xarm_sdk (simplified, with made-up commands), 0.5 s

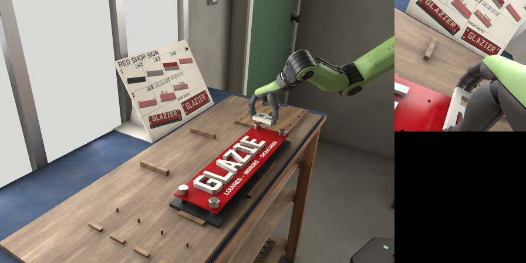R 497 -490 106, 0 0 -100, 11 -99 0, 65, tips 15 7 125, 23 86 126, 7 88 125, -10 43 56. Base. Camera 1318 189 579, -56 -70 -45, -79 62 1
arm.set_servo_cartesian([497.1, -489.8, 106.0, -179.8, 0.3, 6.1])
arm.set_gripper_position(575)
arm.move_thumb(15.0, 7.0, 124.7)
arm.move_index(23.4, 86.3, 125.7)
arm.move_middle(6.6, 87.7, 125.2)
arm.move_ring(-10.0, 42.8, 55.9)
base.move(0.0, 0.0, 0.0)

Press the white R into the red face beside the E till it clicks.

arm.set_servo_cartesian([492.1, -490.7, 108.2, -180.0, 0.1, 6.1])
arm.set_gripper_position(442)
arm.move_thumb(15.9, 28.7, 122.8)
arm.move_index(22.6, 76.2, 125.5)
arm.move_middle(6.1, 76.7, 124.2)
arm.move_ring(-9.9, 42.9, 55.8)
base.move(27.1, 0.6, 3.0)
